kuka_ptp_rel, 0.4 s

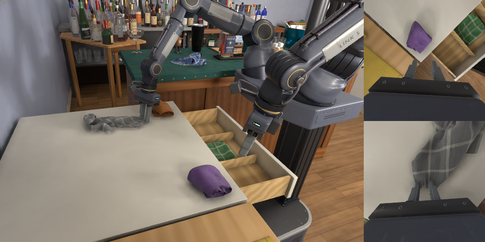R joints 12 65 6 77 -38 30 -7, 596 -212 795, 18 9 -98, 45 -89 0, 23. L joints 35 32 24 106 -34 39 -46, 458 289 941, 12 -17 -98, -82 -57 0, 37. Torso joints 585. Base. Camera 837 680 1301, -37 -79 -49, -91 41 4

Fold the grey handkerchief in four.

R: PTP_REL {A1 0.52, A2 0.01, A3 0.52, A4 -0.07, A5 0.20, A6 0.04, A7 -0.50}
R: GRIP(18.0)
